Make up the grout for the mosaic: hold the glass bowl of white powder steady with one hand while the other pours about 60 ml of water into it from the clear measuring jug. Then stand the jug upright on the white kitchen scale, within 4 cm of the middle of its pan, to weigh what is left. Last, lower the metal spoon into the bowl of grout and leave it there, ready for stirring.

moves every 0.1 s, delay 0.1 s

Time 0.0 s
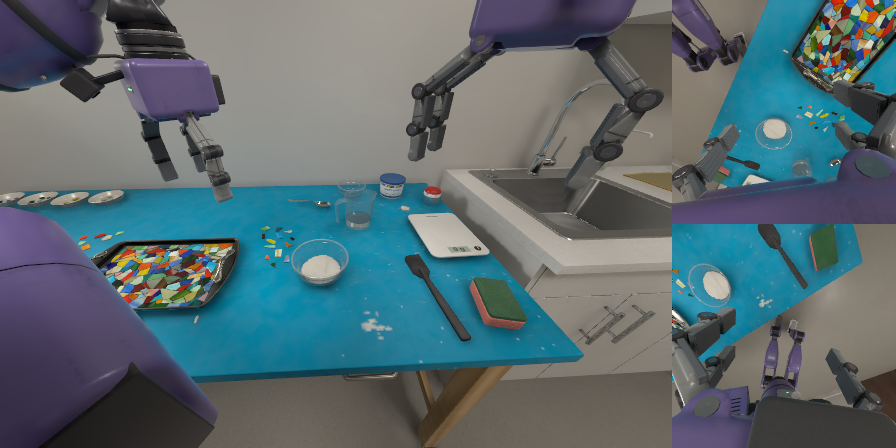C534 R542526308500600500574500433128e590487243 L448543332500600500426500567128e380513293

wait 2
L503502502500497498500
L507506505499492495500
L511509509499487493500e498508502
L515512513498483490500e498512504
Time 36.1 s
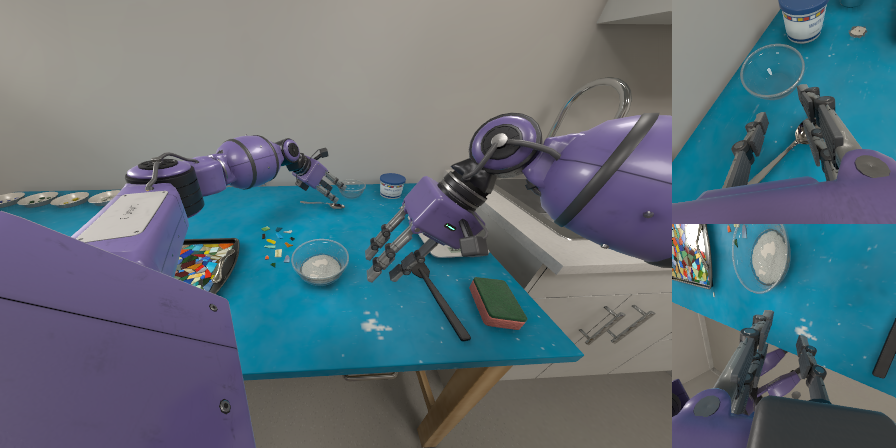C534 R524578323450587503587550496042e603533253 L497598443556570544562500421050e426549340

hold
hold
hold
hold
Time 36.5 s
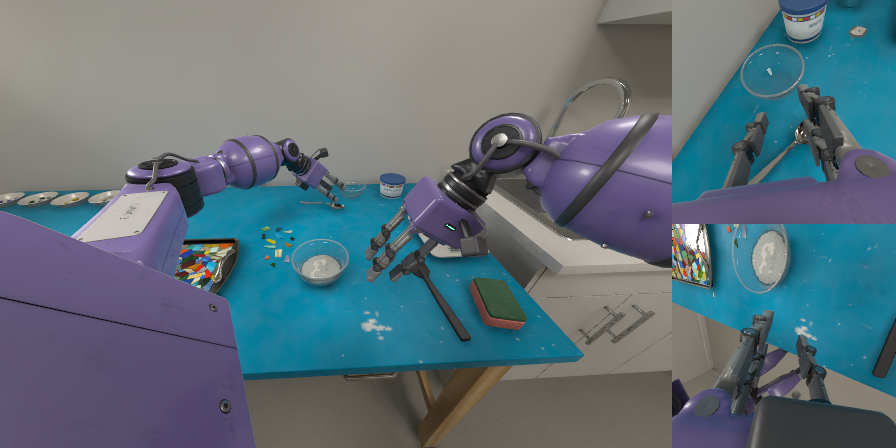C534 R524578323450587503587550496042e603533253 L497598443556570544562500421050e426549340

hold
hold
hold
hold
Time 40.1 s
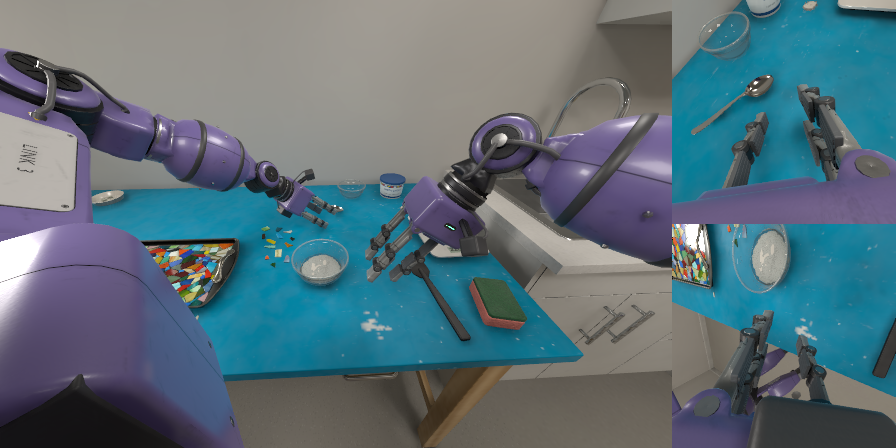C534 R524578323450587503587550496042e603533253 L489602407556570545562501422050e411513324

L500488498500502501484
L500486501500505503500
L499489503501508504500
L499495504502512506500
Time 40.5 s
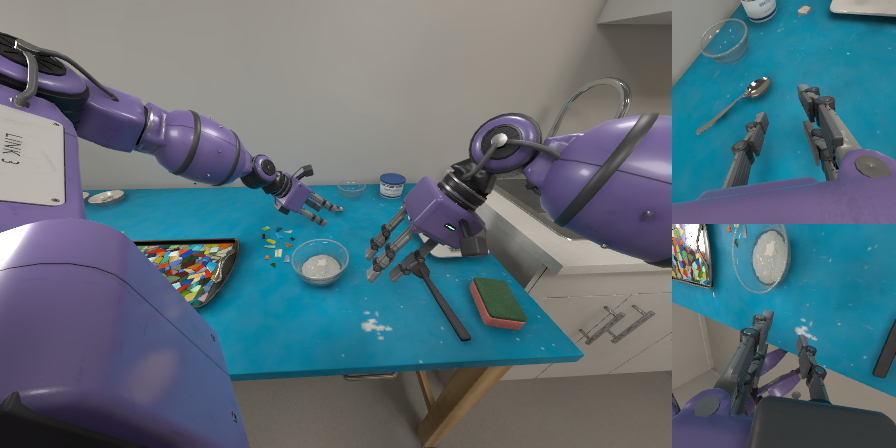C534 R524578323450587503587550496042e603533253 L488598406556571543559502419047e410510322

L499499504502515508500
L499501504502516508500
L499502504502516508500
L499502504503516508500
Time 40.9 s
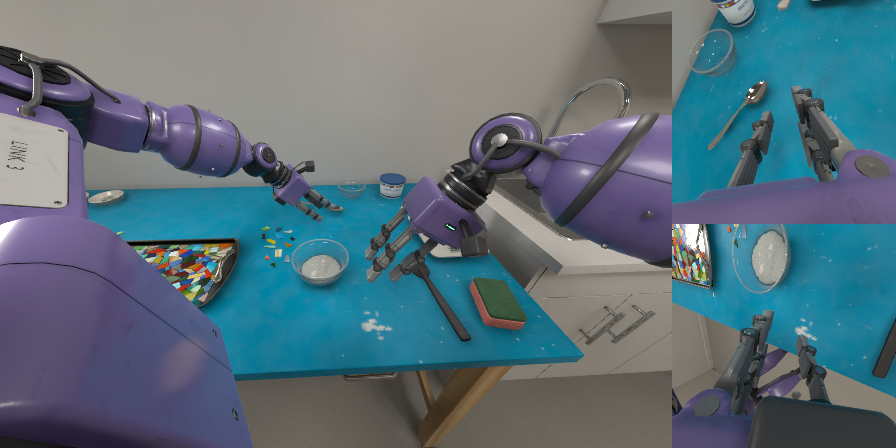C534 R524578323450587503587550496042e603533253 L488597407556576533540510409034e410514324

L499502504503516509500
L499502504502516509500
L498502504502515508500
L498502504502515508500
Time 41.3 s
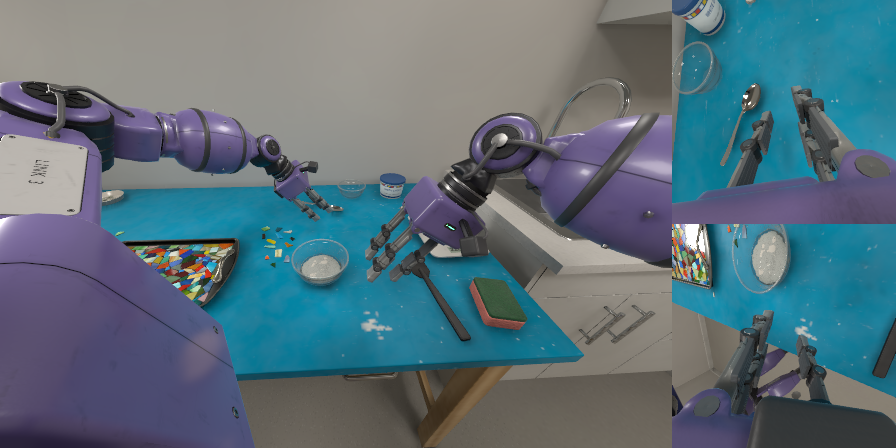C534 R524578323450587503587550496042e603533253 L487598409553582522515517403034e410523328

L498502504503516509500
L499501504503516508500
L499502504502516508500
L499502504502516509500
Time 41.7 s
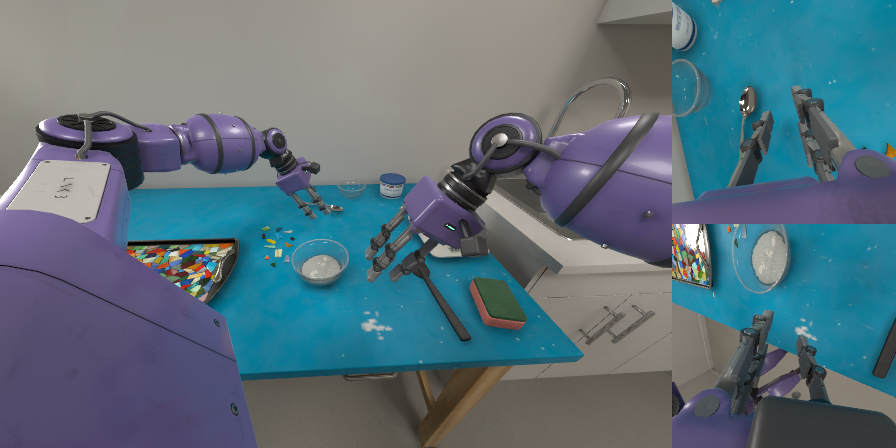C534 R524578323450587503587550496042e603533253 L486598411547587513489521403034e413532332

L499502504503515509500
L499501504503515508500
L498502504502516508500
L498502504502516509500
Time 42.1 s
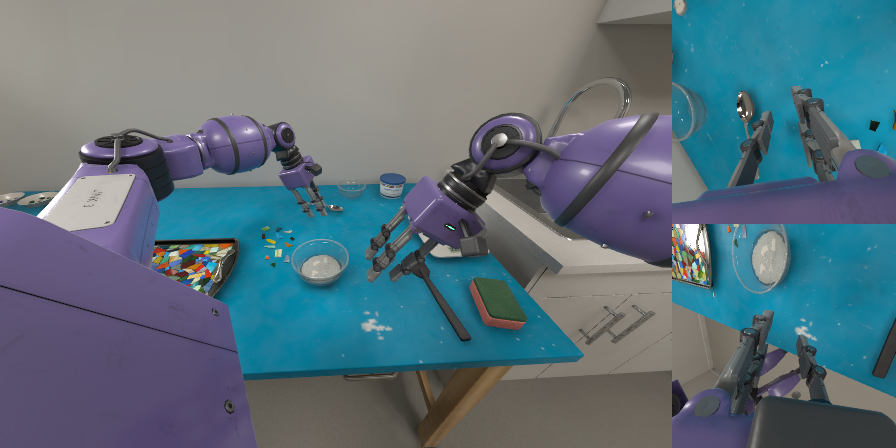C534 R524578323450587503587550496042e603533253 L485599412537592506463521409034e419539336

L499502504503516509500
L499501505503516509500
L498502504502516508500
L498502504502515508500
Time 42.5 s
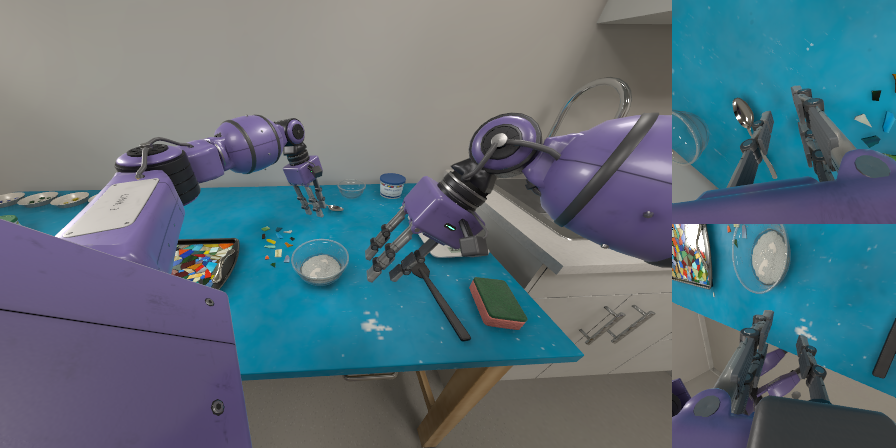C534 R524578323450587503587550496042e603533253 L485600414526597502439518422034e427543340

L498502505503515509500
L498501505503516509500
L498501504502516509500e515497505
L498502504502515508500e513498504
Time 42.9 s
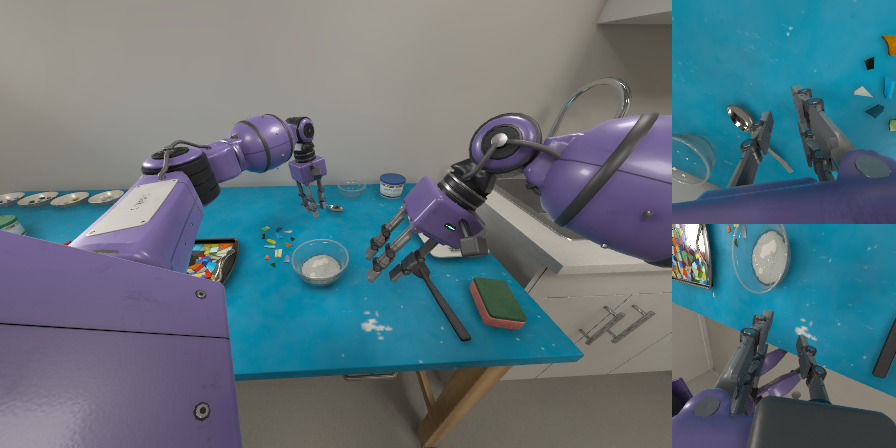C534 R524578323450587503587550496042e603533253 L484600416514599500421511440034e434545343

L499501504503514507500
L499501503502510506500
L499501501501506504500
L500500501501503502500
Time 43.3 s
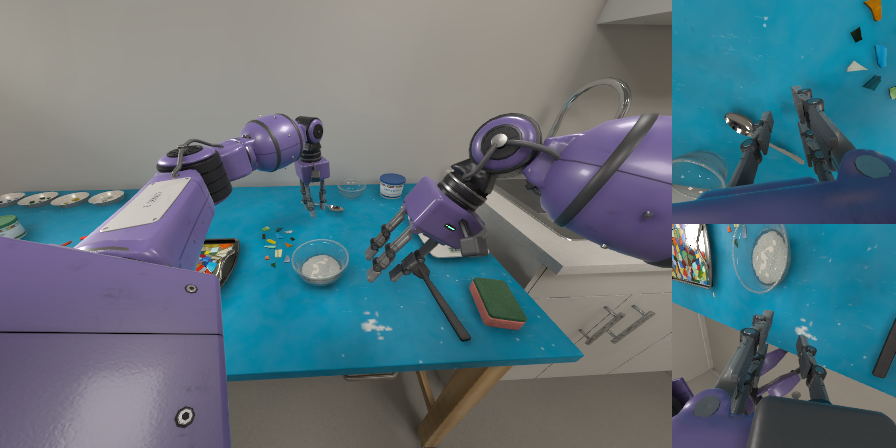C534 R524579323450587503587550496042e603533253 L483601418503600502409503458034e439545344

L500500500
hold
hold
hold
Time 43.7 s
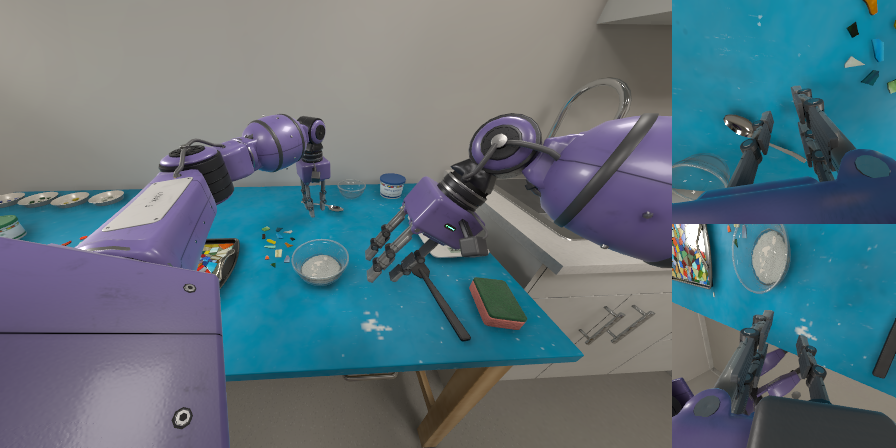C534 R524579323450587503587550496042e603533253 L483601418501600502408502460034e439545344

hold
hold
hold
hold
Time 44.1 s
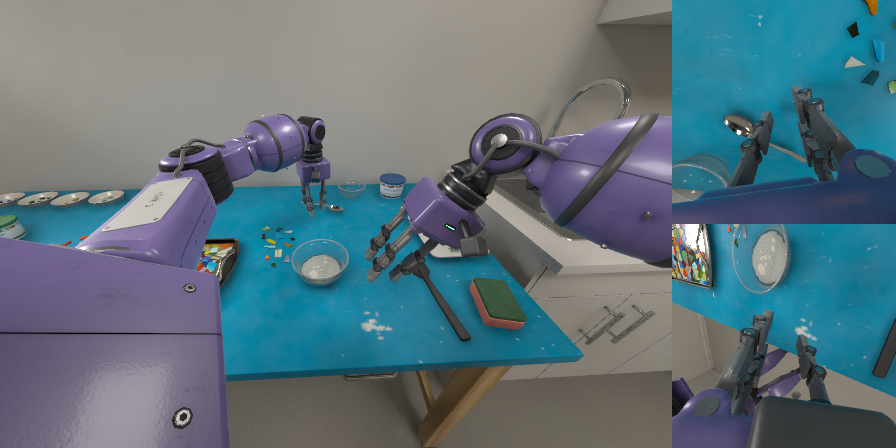C534 R524579323450587503587550496042e603533253 L483601418501600502408502460034e439545344

hold
hold
hold
hold
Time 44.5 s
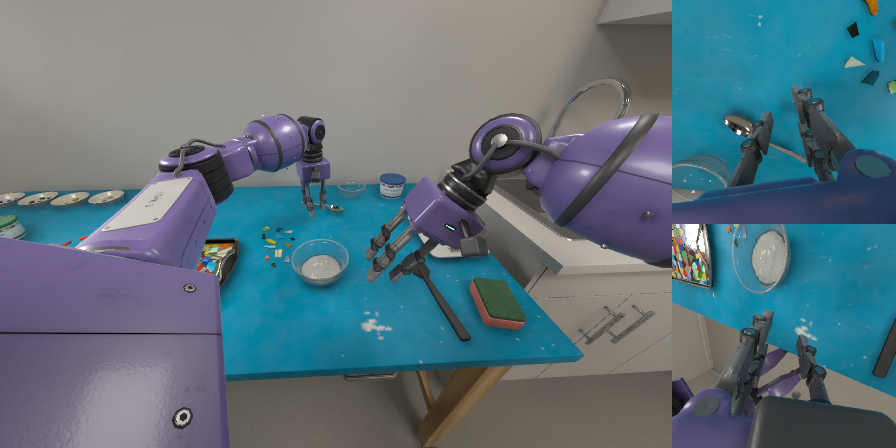C534 R524579323450587503587550496042e603533253 L483601418501600502408502460034e439545344

hold
hold
hold
hold
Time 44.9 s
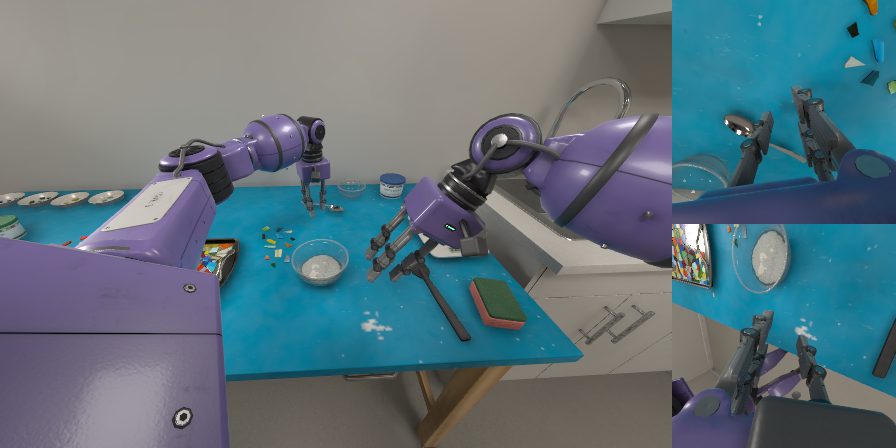C534 R524579323450587503587550496042e603533253 L483601418501600502408502460034e439545344

hold
hold
hold
hold
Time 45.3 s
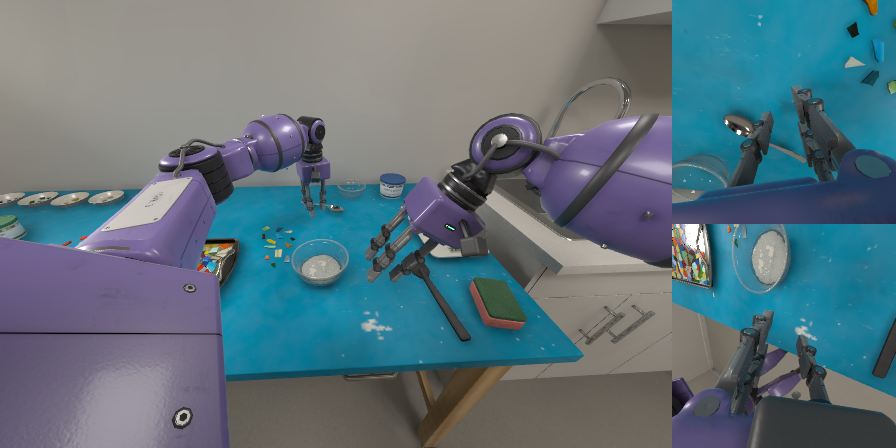C534 R524579323450587503587550496042e603533253 L483601418501600502408502460034e439545344

hold
hold
hold
hold
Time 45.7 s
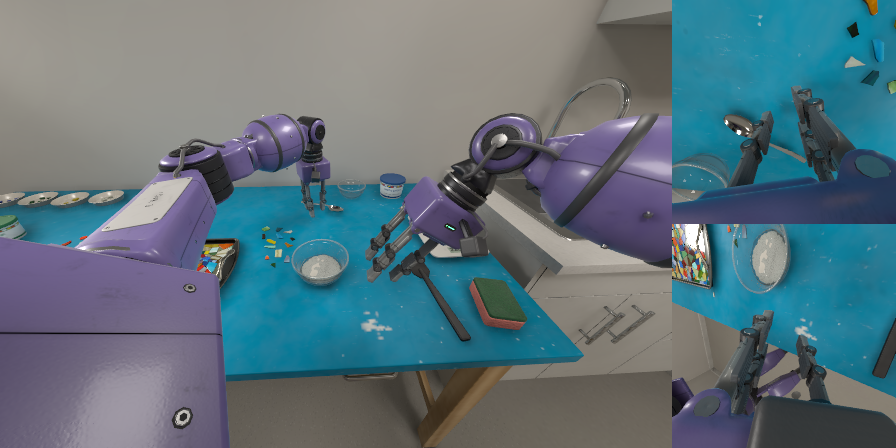C534 R524579323450587503587550496042e603533253 L483601418501600502408502460034e439545344

hold
hold
hold
hold
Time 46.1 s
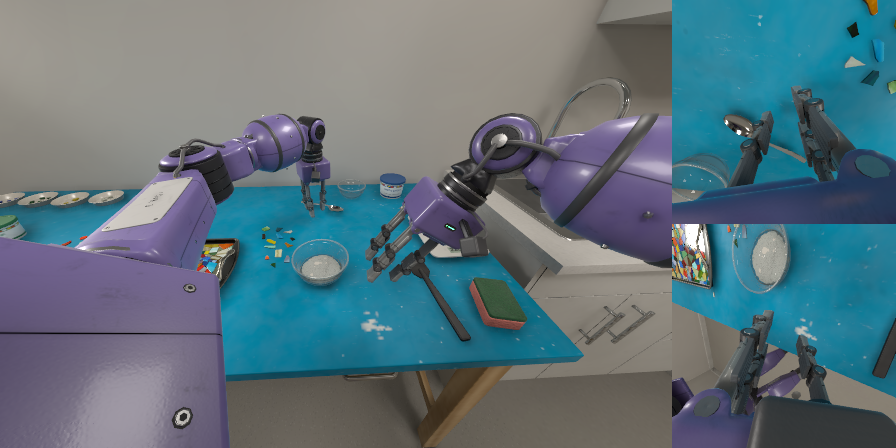C534 R524579323450587503587550496042e603533253 L483601418501600502408502460034e439545344

hold
hold
hold
hold
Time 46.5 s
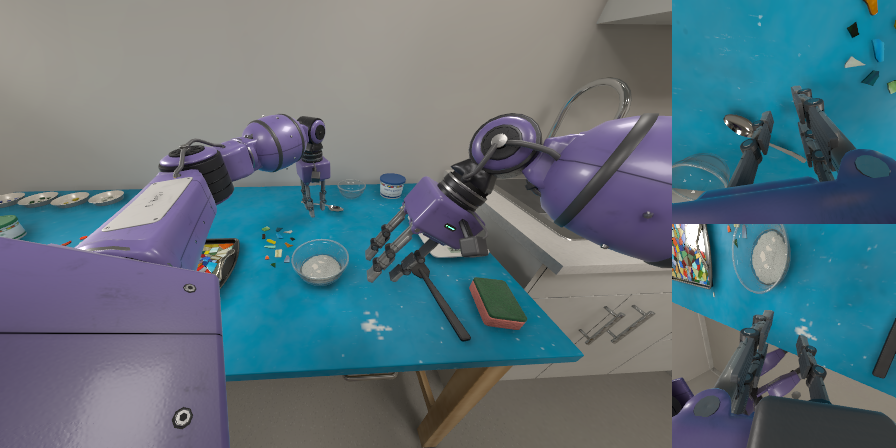C534 R524579323450587503587550496042e603533253 L483601418501600502408502460034e439545344

hold
hold
hold
hold
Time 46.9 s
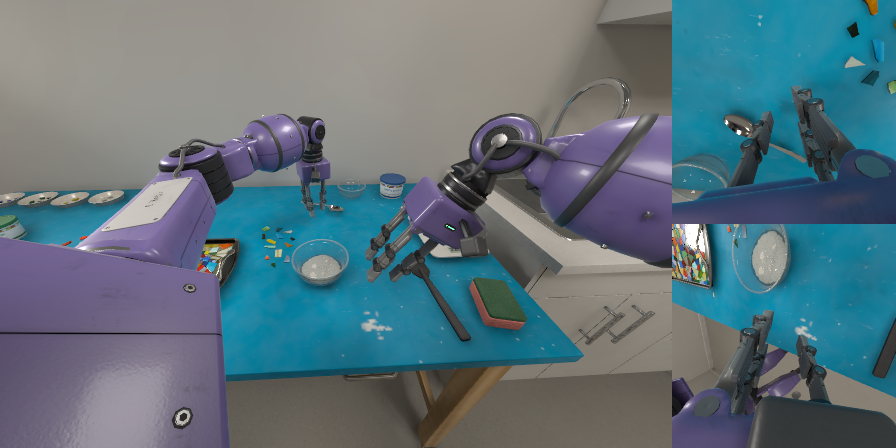C534 R524579323450587503587550496042e603533253 L483601418501600502408502460034e439545344

hold
hold
hold
hold
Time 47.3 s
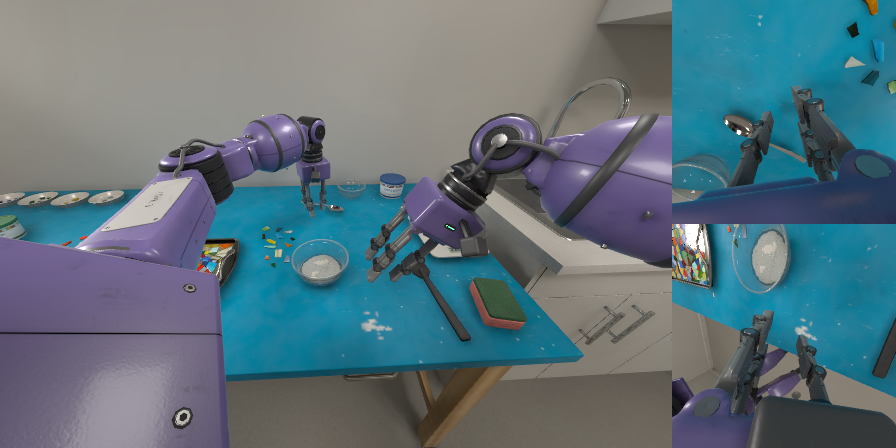C534 R524579323450587503587550496042e603533253 L483601418501600502408502460034e439545344

hold
hold
hold
hold
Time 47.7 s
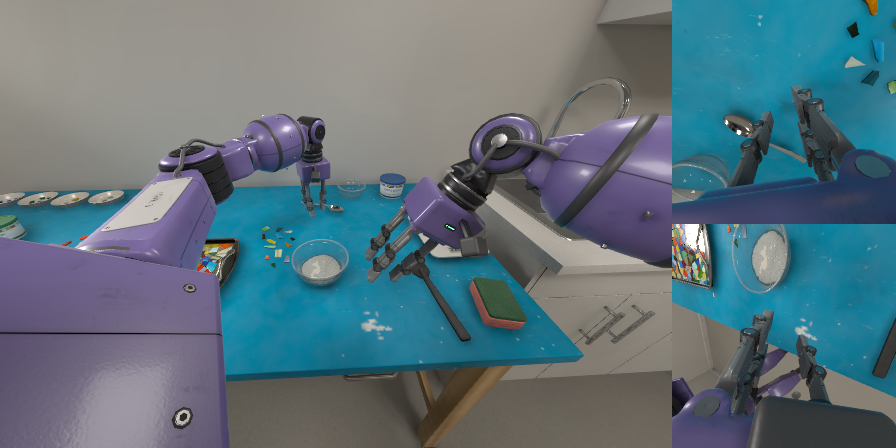C534 R524579323450587503587550496042e603533253 L483601418501600502408502460034e439545344

hold
hold
hold
hold
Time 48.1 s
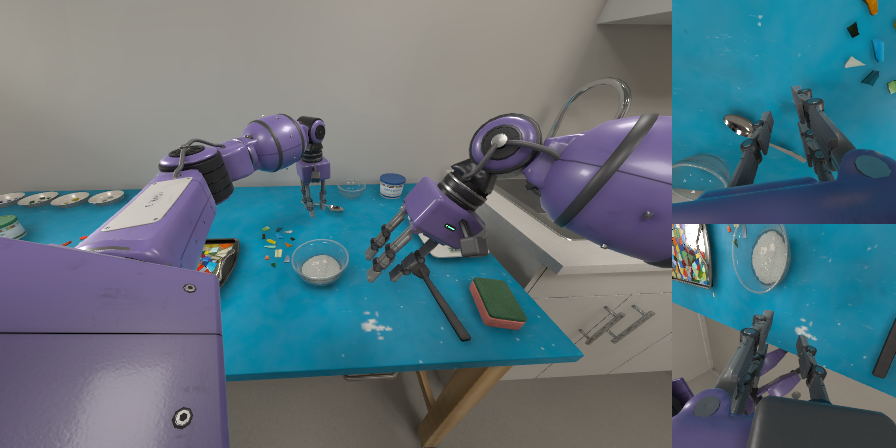C534 R524579323450587503587550496042e603533253 L483601418501600502408502460034e439545344

hold
hold
hold
hold
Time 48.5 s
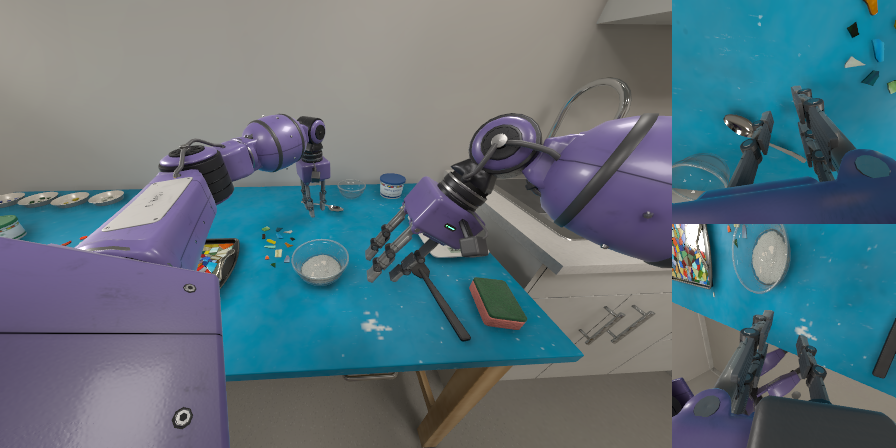C534 R524579323450587503587550496042e603533253 L483601418501600502408502460034e439545344

hold
hold
hold
hold
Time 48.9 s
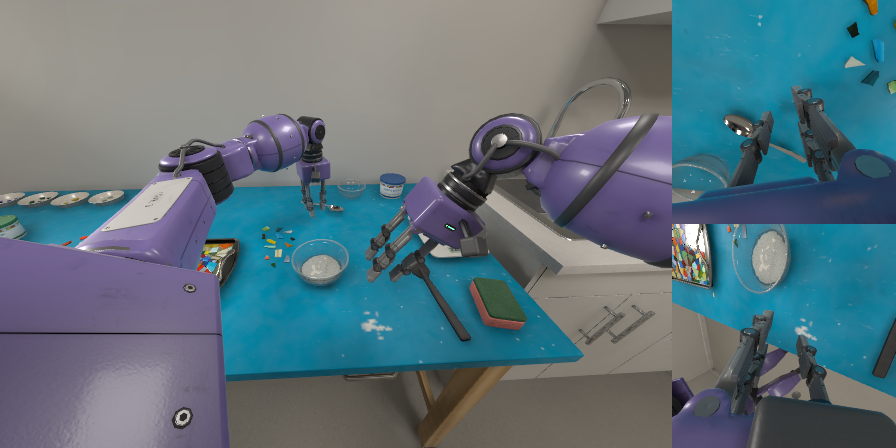C534 R524579323450587503587550496042e603533253 L483601418501600502408502460034e439545344

hold
hold
hold
hold
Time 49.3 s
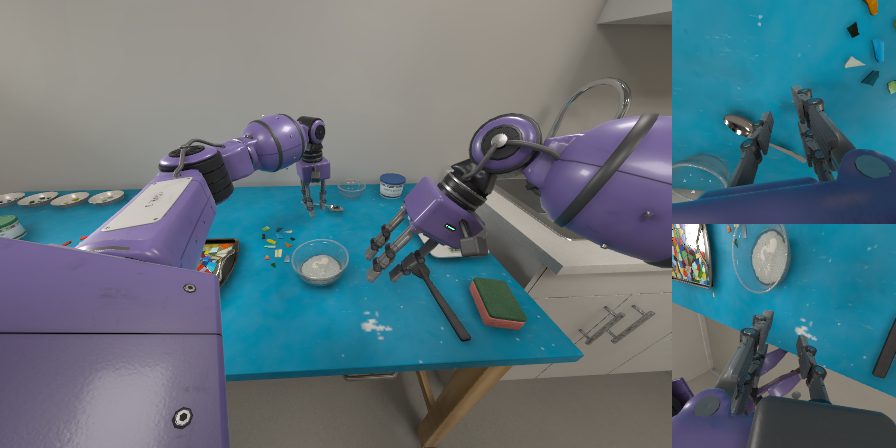C534 R524579323450587503587550496042e603533253 L483601418501600502408502460034e439545344

hold
hold
L500500502500498499500
L499499505500495499500
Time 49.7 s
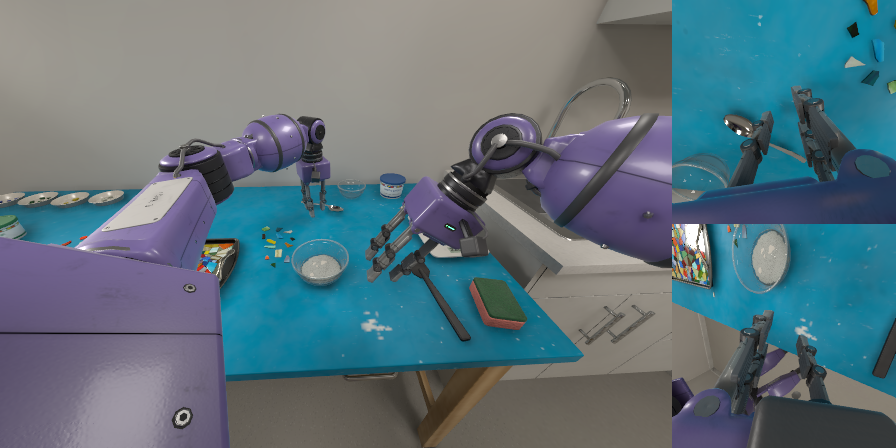C534 R524579323450587503587550496042e603533253 L483601418501600502408502460034e439545344

L499498509501491499500
L499498513502488499500
L498498516503485499500
L497498518503482498500
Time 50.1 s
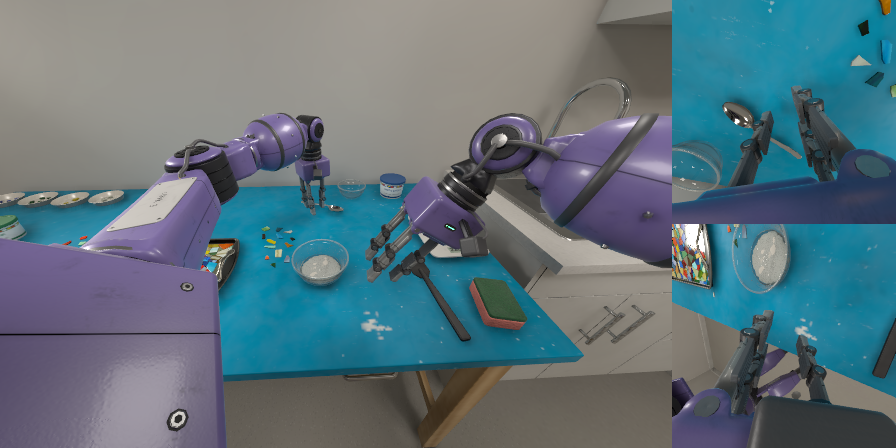C534 R524579323450587503587550496042e603533253 L483601422503600504414504449034e442545345

L498499519503481498500
L498500519503481498500
L498502519503482498500
L497503519503482498500
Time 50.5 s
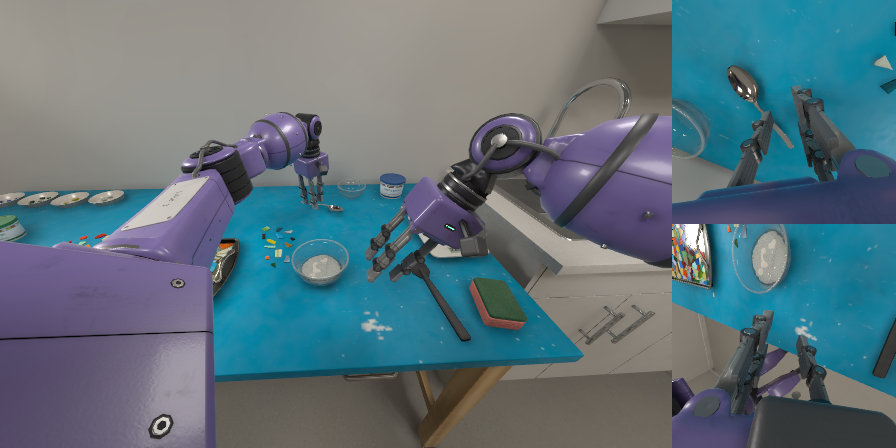C534 R524579323450587503587550496042e603533253 L482600430504600508432509427034e448545346

L498503517503483499500
L498503515503486499500
L499502511502490499500
L499501506501494500500
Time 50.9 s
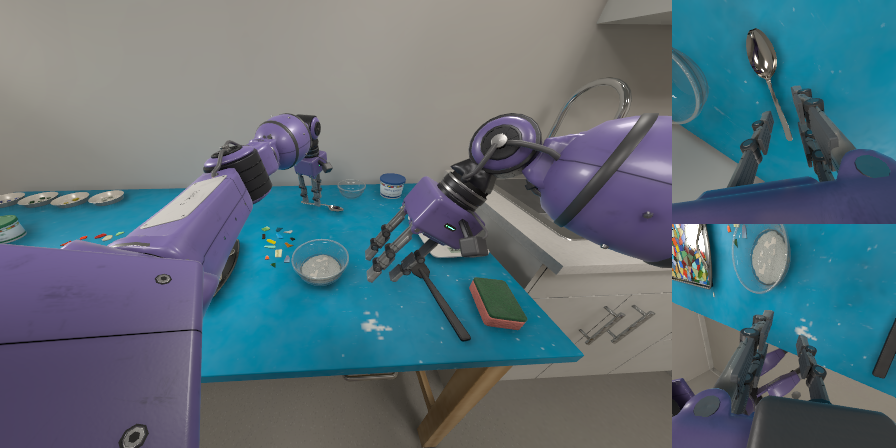C534 R524579323450587503587550496042e603533253 L480601437504599513452513413034e457545348

L500500503501497500500
hold
hold
hold
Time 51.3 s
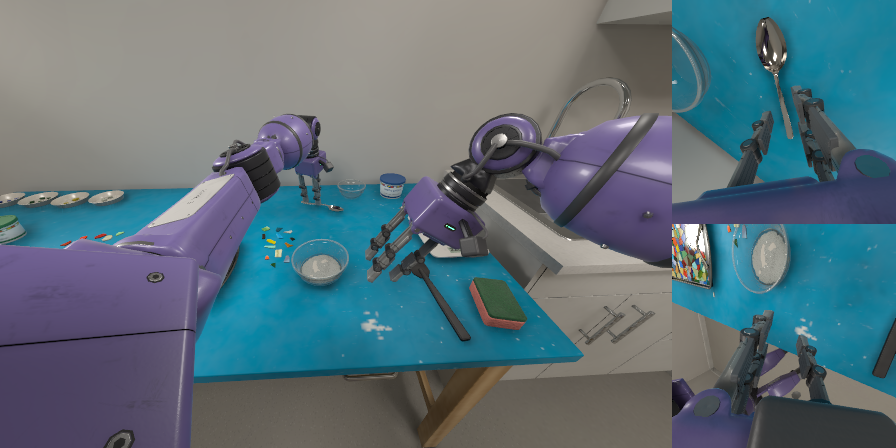C534 R524579323450587503587550496042e603533253 L480602439504599514458514411034e460545348

hold
hold
hold
L500501500
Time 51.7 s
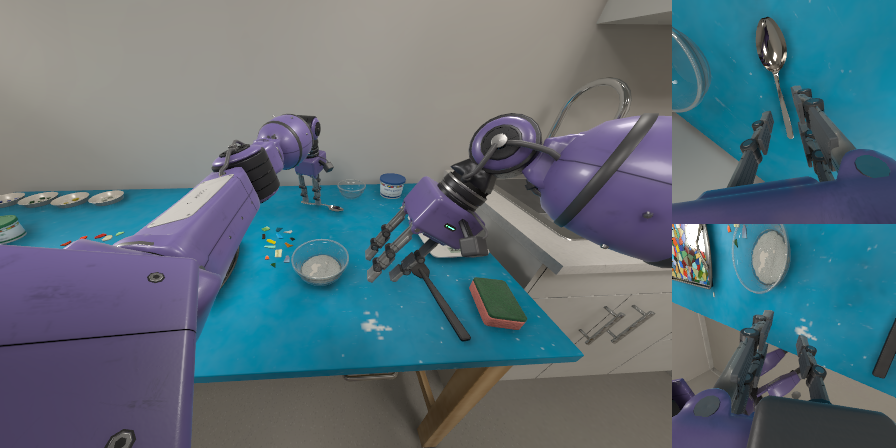C534 R524579323450587503587550496042e603533253 L480602439504599514458514411034e460545348

L500503501500501500500
L500505501
L501505501500502500500
L500505500
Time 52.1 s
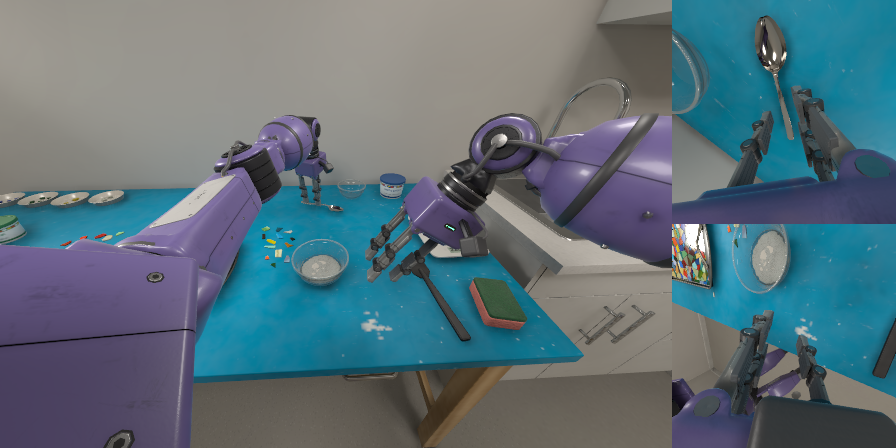C534 R524579323450587503587550496042e603533253 L480603439504599514457514411034e461545348

L500505500500501500500
L500506501500502500500
L501506501
L501505500
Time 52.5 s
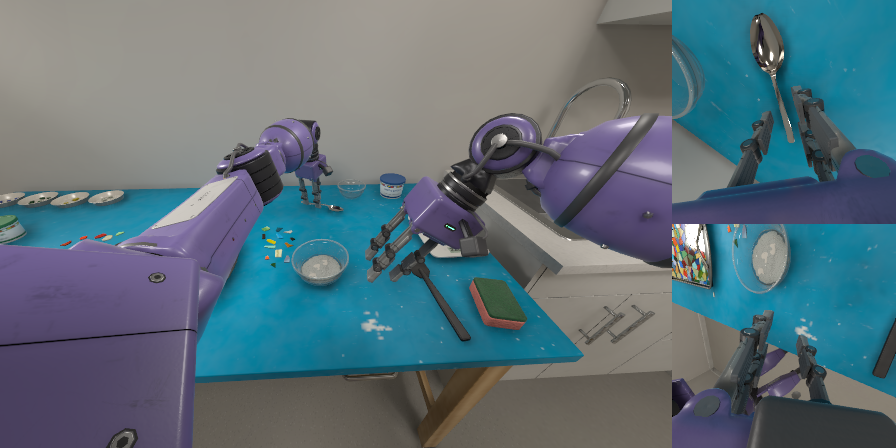C534 R524579323450587503587550496042e603533253 L480605439504599514454514412034e462546348

L500505500
L499505500
L500506500
L500505500
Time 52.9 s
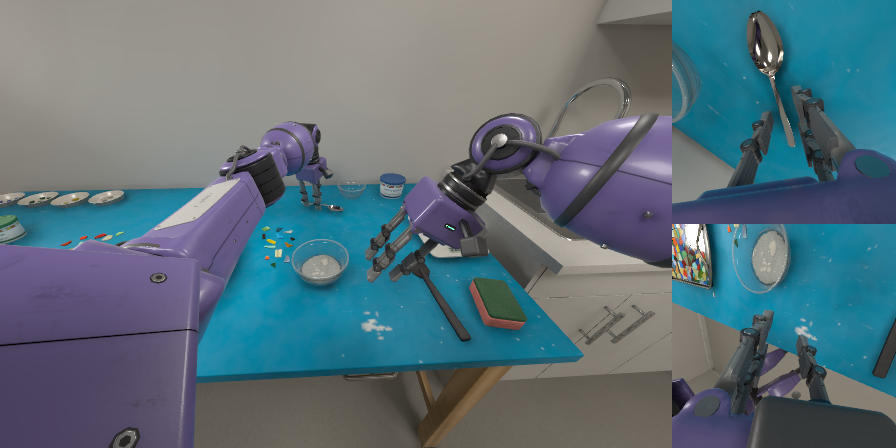C534 R524579323450587503587550496042e603533253 L480608439504599514454514412034e462547348

L500500500
hold
hold
hold
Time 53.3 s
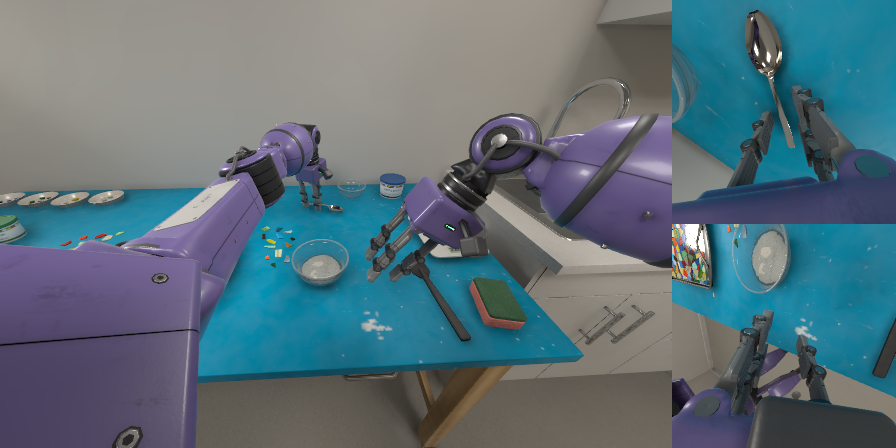C534 R524579323450587503587550496042e603533253 L480608439504599514454514412034e462548348

hold
hold
hold
L500500500500500500466
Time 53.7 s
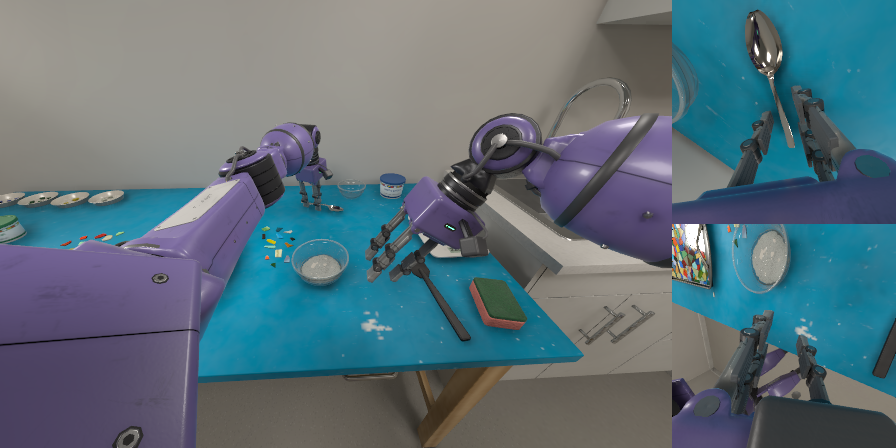C534 R524579323450587503587550496042e603533253 L480608439504599514454514412034e462548348

hold
hold
hold
hold
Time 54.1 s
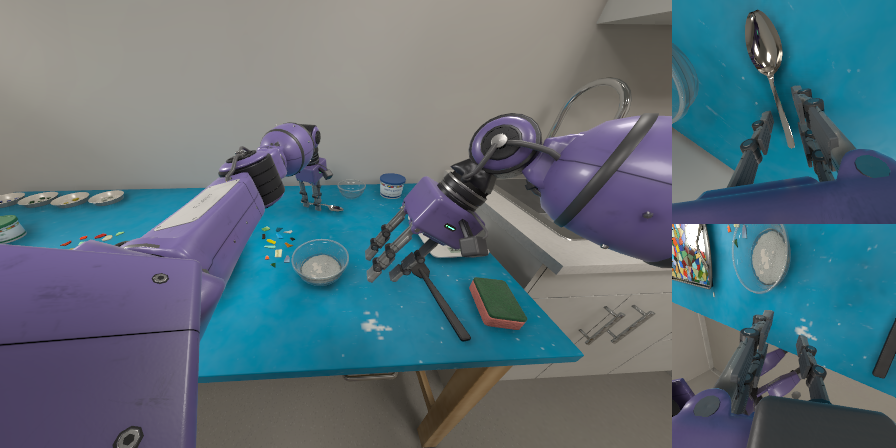C534 R524579323450587503587550496042e603533253 L480608439504599514454514412034e462548348

hold
hold
hold
hold
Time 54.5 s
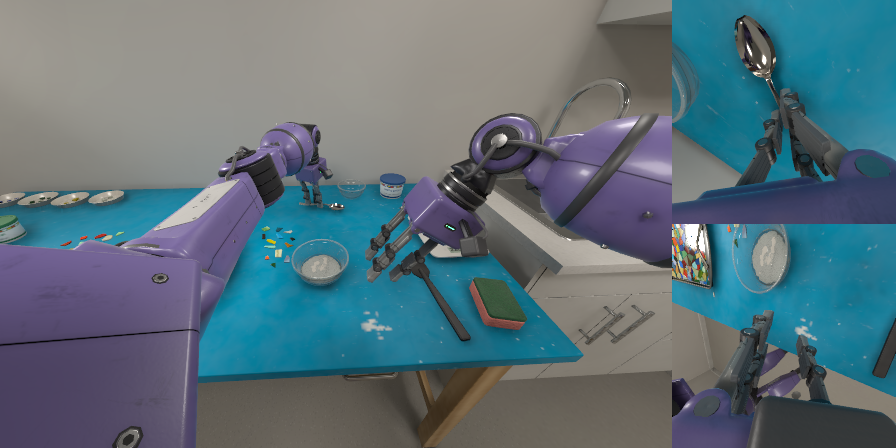C534 R524579323450587503587550496042e603533253 L480608439504599514454514412005e462548348

hold
hold
L500497500
L500492500
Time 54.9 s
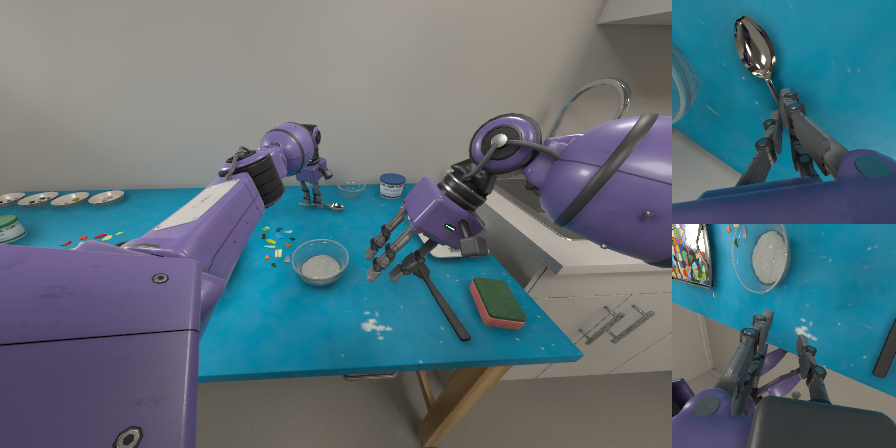C534 R524579323450587503587550496042e603533253 L480608439504599514454514413005e462548348

L500484500
L500478499501500500500
L501474494501501501500
L500474488501502501500
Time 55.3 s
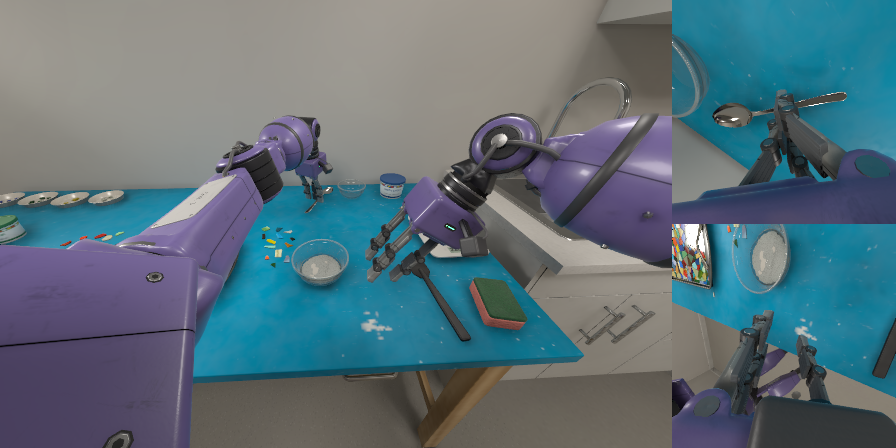C534 R524579323450587503587550496042e603533253 L480602439504599515454515413000e460545348

L500476479502504502500
L499480470503506503500
L499484460504507504500
L499487453504508505500
